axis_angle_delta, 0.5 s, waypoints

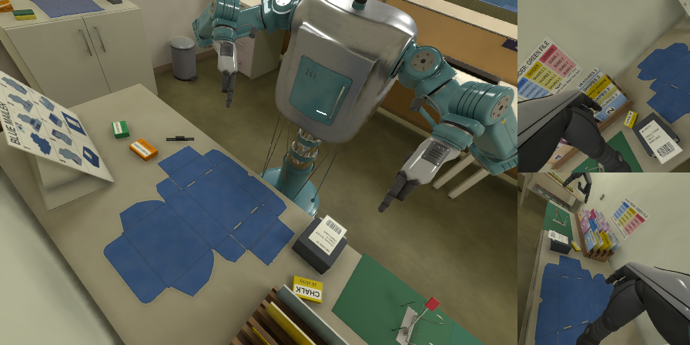R 428 -158 310, 7 6 -100, 70 71 9, 72, tips 15 -12 123, 15 105 124, 6 44 75. L 441 357 338, 0 0 -100, -100 0 0, 72, tips 15 12 123, 15 -105 124, 6 -43 74. Base. Camera 901 272 728, -56 -31 -77, -63 76 15

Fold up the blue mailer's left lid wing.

right position: 0.1 0.0 0.0; rotation: 0.41 0.88 0.23 0.1; gripper: 7.2; thumb: 0.0 0.0 0.0; index: 0.1 0.0 0.1; middle: 0.1 0.0 0.0
left position: 0.1 0.0 0.0; rotation: 0.21 0.95 -0.21 0.1; gripper: 7.2; thumb: 0.0 0.0 0.0; index: 0.1 0.0 0.1; middle: 0.0 0.0 0.0
base: 12.1 -2.8 -1.6
